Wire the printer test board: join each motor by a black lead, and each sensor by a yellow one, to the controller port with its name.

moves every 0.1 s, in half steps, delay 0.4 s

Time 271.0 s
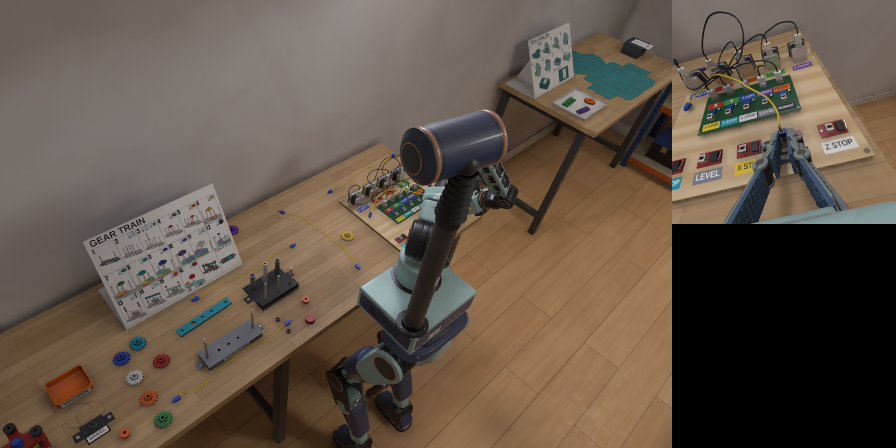C545 R634836612454572552574499567011e608719568

R501512499
R501514499
hold
R500514500
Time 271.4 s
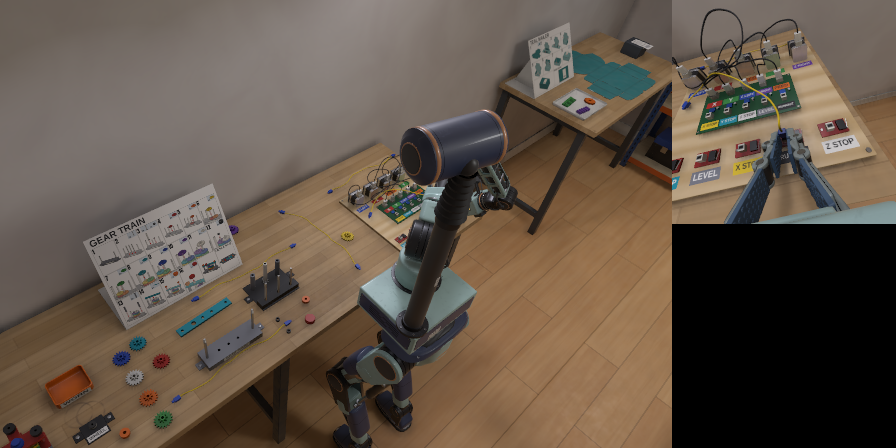C545 R634837612454572552574499567011e608720568

hold
hold
R500520500496502498500
R500526500
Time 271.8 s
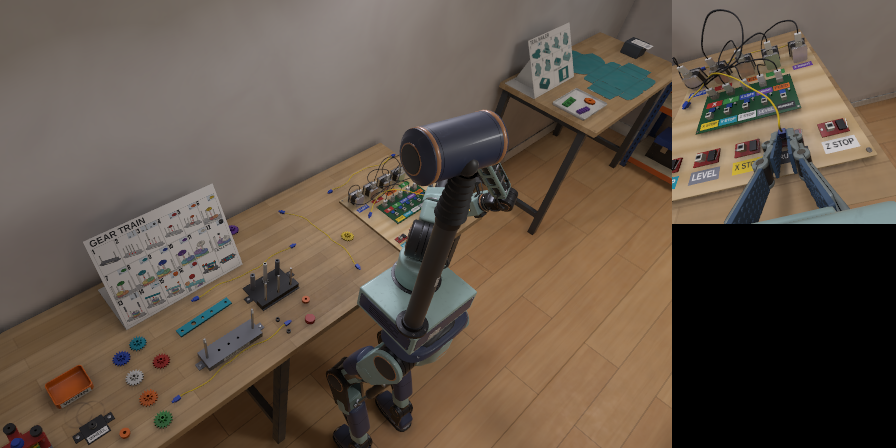C545 R634837612453571553574499567011e609721568

R501530499
R501532499
R501526499
R501524499
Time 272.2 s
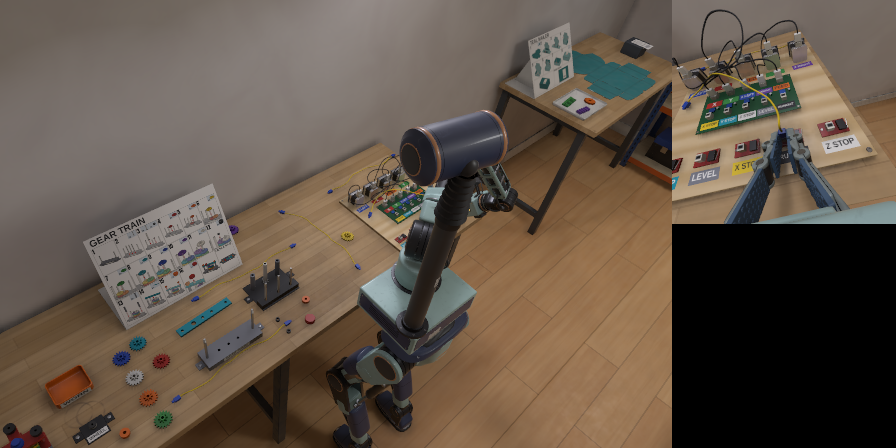C545 R634838612453571553574499567011e609721568

R500516500
R500506500
R500500500
R500496500
